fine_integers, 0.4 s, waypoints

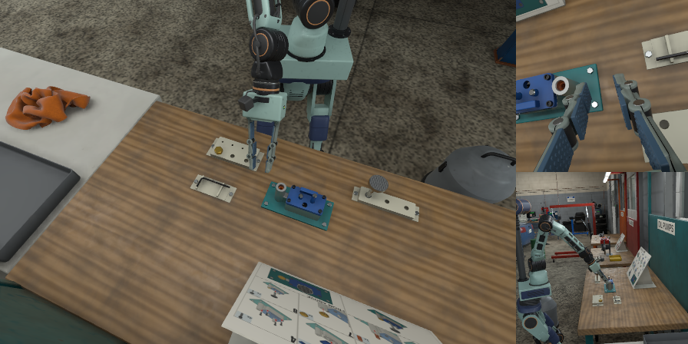R 514 -142 116, 55 -3 -84, -25 -96 -12, 32. Base. Camera 888 -139 681, -52 -1 -85, -4 100 1
51370,-14243,11551,-29356,4314,-8797,3179,0,0,0

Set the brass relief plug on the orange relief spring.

47117,-19811,10500,-28505,11403,-5243,3895,-3,-6,0
